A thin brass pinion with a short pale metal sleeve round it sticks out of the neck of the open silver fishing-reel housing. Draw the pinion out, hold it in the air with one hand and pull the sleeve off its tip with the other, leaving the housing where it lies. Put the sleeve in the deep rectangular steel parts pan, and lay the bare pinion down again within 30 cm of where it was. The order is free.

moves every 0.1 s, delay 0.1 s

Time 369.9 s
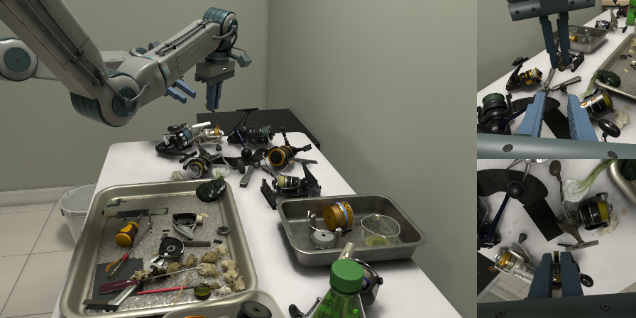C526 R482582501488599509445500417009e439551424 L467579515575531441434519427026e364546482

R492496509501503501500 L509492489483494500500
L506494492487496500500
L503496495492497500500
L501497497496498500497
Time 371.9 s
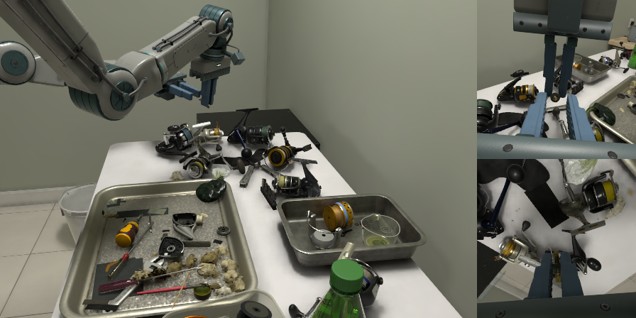C526 R479581505486599510441500419009e437549427 L471577511580517442442500419023e365548479

L510506492501501499500
L508504493
L505501495
L502499497500500500500
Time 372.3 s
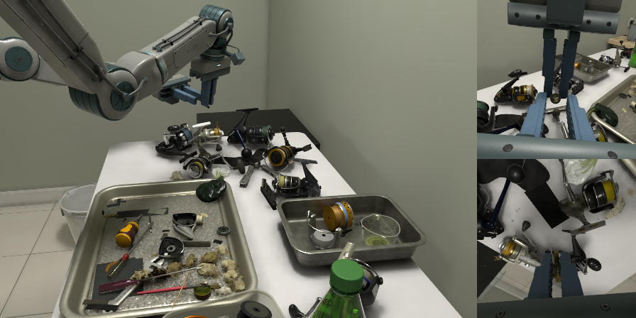C526 R479581505486599510441500419009e437549427 L474579508579517442441500419023e367545479

hold
hold
L499498499500500500477
hold
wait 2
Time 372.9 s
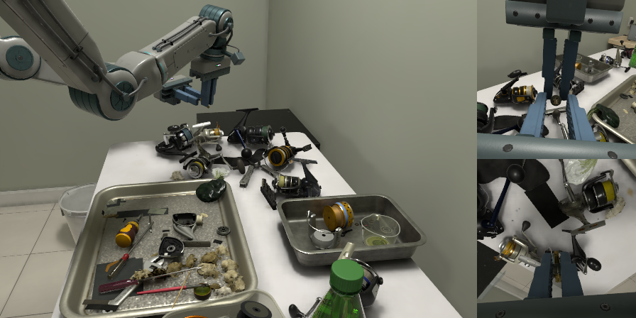C526 R479581505486599510441500419009e437549427 L475579508579517442441500419023e368545479

hold
R499498500500500500500
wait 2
R499499500500500500510
R499499499500500500508
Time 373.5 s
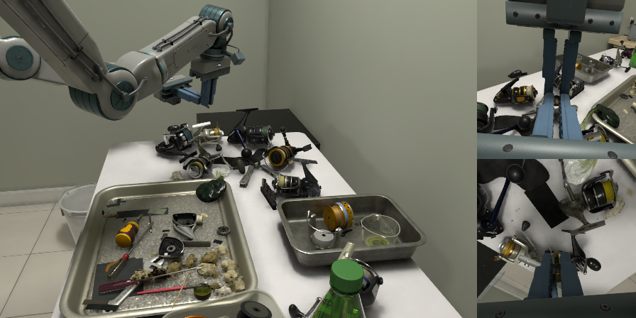C526 R479581505486599510441500419009e437549427 L475579508579517442441500419006e368545479

hold
R500498499
R499499500
R498501500
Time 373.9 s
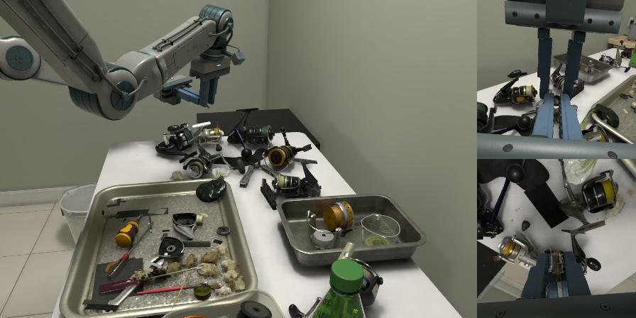C526 R479581505486599510441500419017e437549427 L475579508579517442441500419006e368545479

R497503501
hold
R498501500
hold
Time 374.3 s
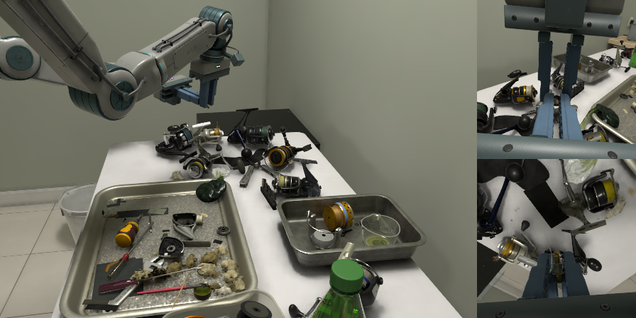C526 R478582506486599510441500419017e437549427 L475579508579517442441500419006e368545479

R499500499500500500483
hold
hold
hold
hold
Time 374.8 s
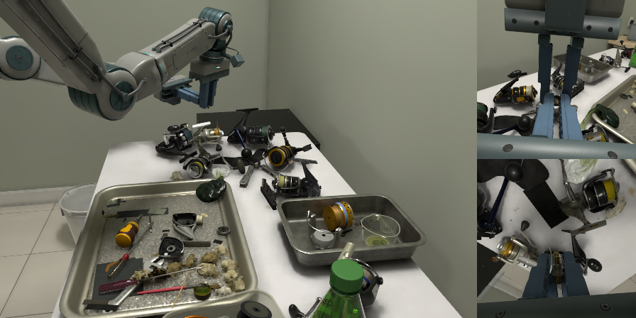C526 R478583506486598510441500419017e437549427 L475579508579517442441500419006e368545479

hold
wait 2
R502500498
R504502496
R508504493
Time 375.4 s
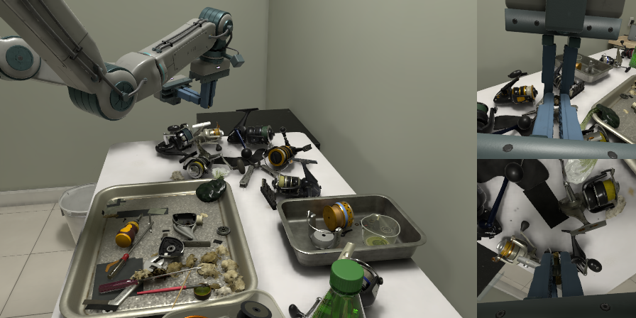C526 R479583506486599510441500419009e437549427 L475579508580517442441500419006e368545479

R510505492
R512506491
R512507490 L499499499
R512507490
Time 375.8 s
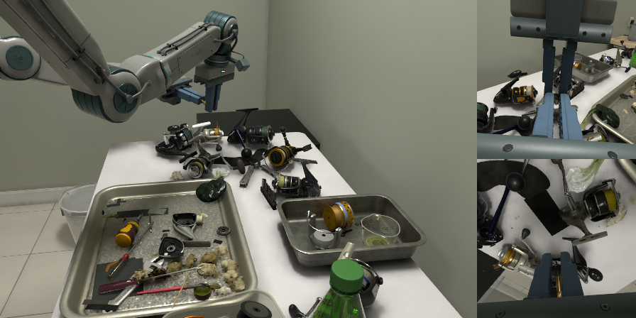C526 R482585503486598510441500419009e439550425 L475579508579517442441500419006e368545479

R512507489
R515507485500499500500
R520508477500498499500
R525507464500496499500
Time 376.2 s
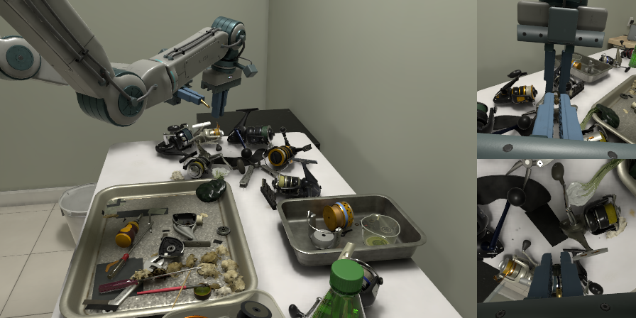C526 R487588499486599510442500419009e442551422 L475579508579517442441500419006e368545479

R528504451500493498500
R530502442499491498500
R530501438499490497500
R530500438499490497500
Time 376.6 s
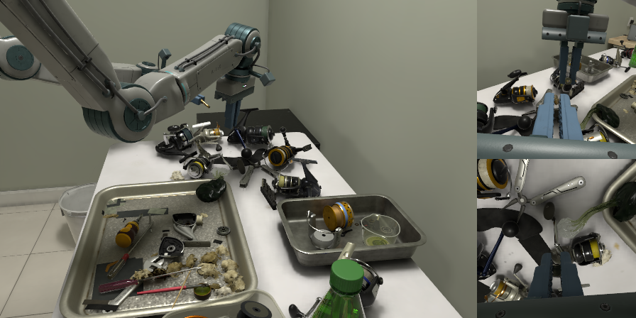C526 R497590483487599509448501415009e448554410 L475579508579517442441500419006e368545479

R530500438499490497500
R531500439498489497500
R532500440498489497500
R535500441499489497500
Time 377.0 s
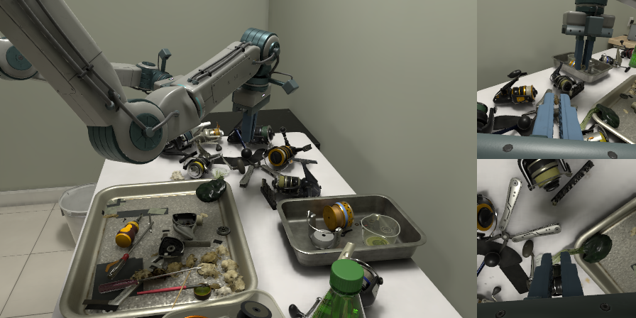C526 R507590463490599506459501409009e456556392 L475579508579517442441500419006e368545479

R537500442499490497500
R539500443499490497500
R540499444499490497500
R542499446499490497500
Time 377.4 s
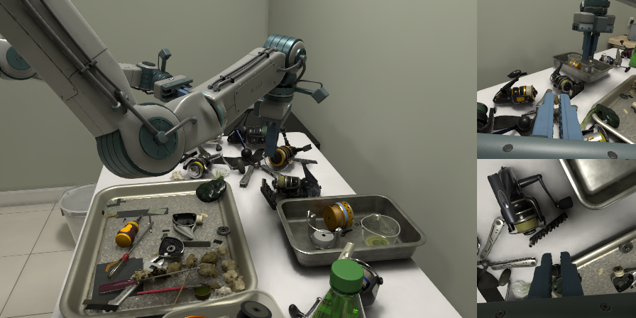C526 R520591443492600504470501405009e465553375 L475579508579517442441500419006e368545480

R544500448499490497500
R546500450499490497500
R548500451499490497500
R548501452499490497500
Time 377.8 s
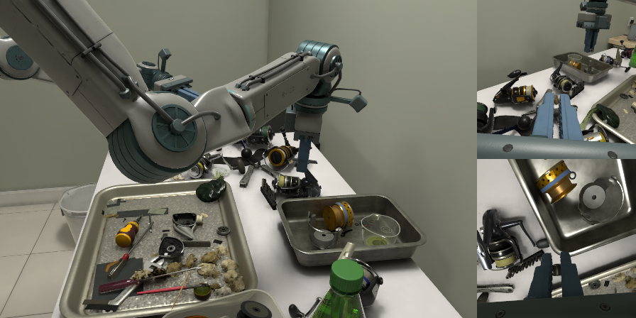C526 R535592426495600502482501402009e474546360 L475579508579517442441500419006e368545480

R547504454499490497500
R542513459499491497500
R535523465499492497500
R524535475
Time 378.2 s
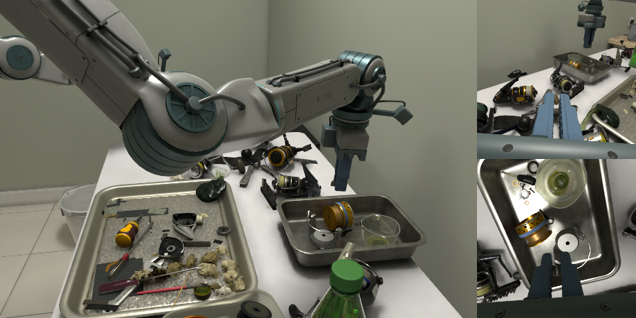C526 R550595411498600501493501400009e481539353 L475579508579517442441500419006e368545480

R514542485499497498500
R506546493
R501546498
R499542499
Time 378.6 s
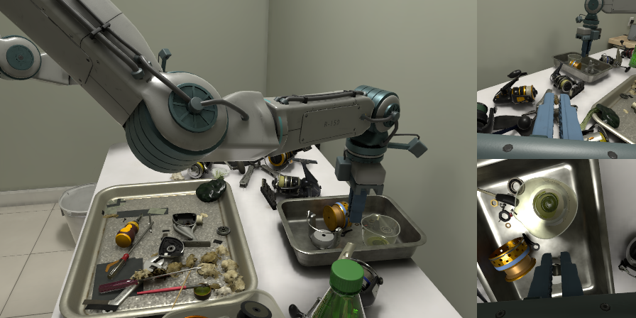C526 R556607406499600500497500400009e481540356 L475579508579517442441500419006e368545480

R498537500
R498528500
R498519500
R498510499
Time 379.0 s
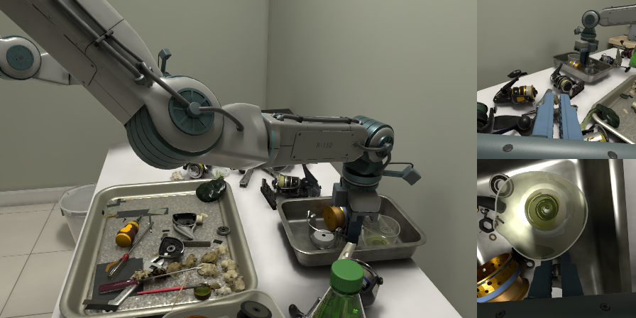C526 R556622406499600500497500400009e479542363 L475579508579517442441500419006e368545480

hold
hold
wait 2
R498500500500500500510
R498500500500500500509
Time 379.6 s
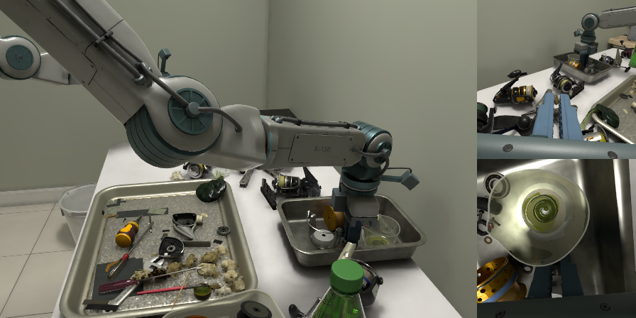C526 R556623406500600500497500400009e479543364 L475579508579517442441500419006e368545480

hold
hold
hold
hold
R498495501
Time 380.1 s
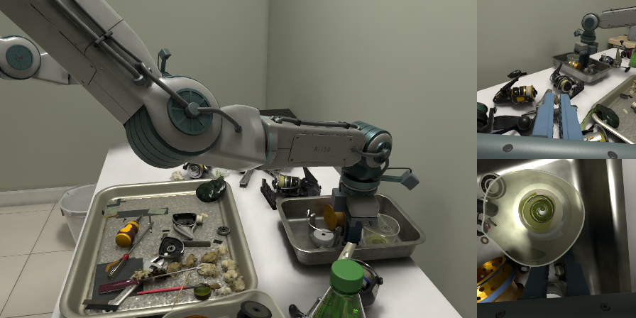C526 R556623405500600500497500400018e479543364 L475579508579517442441500419006e368545480

R498487501
R499472501
R499455499
R498442500
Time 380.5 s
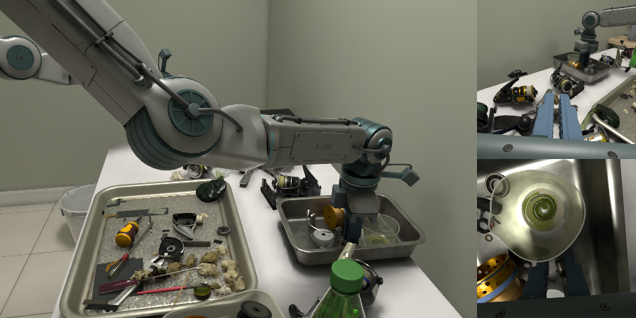C526 R556620406500600500497500400018e479542362 L476579508579517442441500419006e368545480

R495435503501500501500
R489437513501502502500
R479445526501505504500
R470457539502507506500
